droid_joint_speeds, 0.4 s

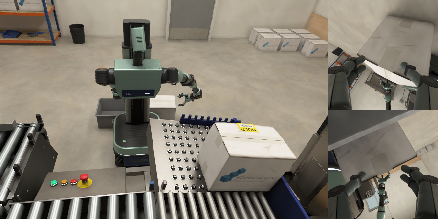R joints -61 -6 35 91 -59 86, -393 30 263, -14 90 -42, -92 4 38, 79, tips 0 -48 145, 12 47 147, -12 47 147. L joints -58 35 29 -79 71 -95, -365 441 263, -42 -65 -64, 90 -18 -40, 79, tips 0 48 146, 12 -48 146, -12 -48 147. Torso joints 263. Camera 1452 -63 1613, -77 15 -62, 14 99 7

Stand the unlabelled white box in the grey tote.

[-0.01, 0.00, 0.00, 0.00, 0.00, 0.00, 0.37, 0.000, 0.000, 0.000, 0.000, 0.000, 0.000, 0.000, 0.000, 0.000, -0.02, 0.00, 0.03, 0.01, 0.00, 0.02, 0.37, 0.000, 0.000, 0.000, 0.000, 0.000, 0.000, 0.000, 0.000, 0.000, -0.015]
